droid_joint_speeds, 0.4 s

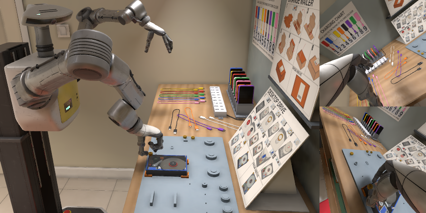R joints 110 61 -121 134 -143 37 -88, 468 -127 51, 3 2 -100, 83 56 4, 12, tips 16 31 122, 18 70 123, 7 47 80, -11 43 71. L joints 61 119 -36 137 100 -65 47, 451 420 335, 0 0 -100, -100 0 0, 104, tips 9 10 133, 25 -112 135, 6 -113 135, -11 -113 131. Torso joints 643. Base. Camera 605 -1133 662, -9 92 -38, 100 9 -2

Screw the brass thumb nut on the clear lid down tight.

[-0.11, 0.01, 0.13, 0.02, 0.05, 0.19, 0.04, 0.95, 0.004, 0.012, 0.000, 0.002, -0.012, 0.001, 0.000, 0.000, 0.000, 0.000, 0.000, 0.000, 0.00, 0.00, 0.00, 0.00, 0.00, 0.00, 0.00, 0.00, 0.000, 0.000, 0.000, 0.000, 0.000, 0.000, 0.000, 0.000, 0.000, 0.000, 0.000, 0.000, 0.001, 0.000, 0.000, 0.000]
